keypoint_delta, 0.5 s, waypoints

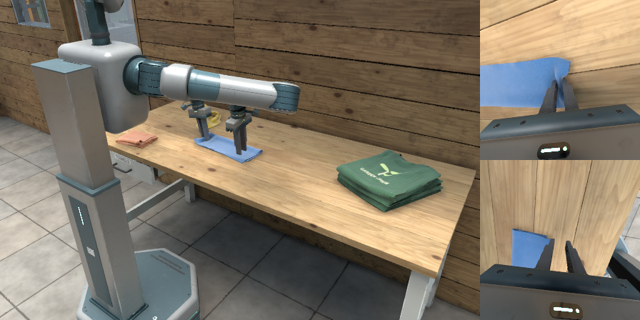R -16 756 1513, 5 100 7, -58 9 -81, 28. L -204 832 1811, 16 98 -13, -75 20 63, 15. Base. Camera 1648, -1 47 88, 100 3 0

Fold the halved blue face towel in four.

R500500500 L503503497511497491495500504 B500500500
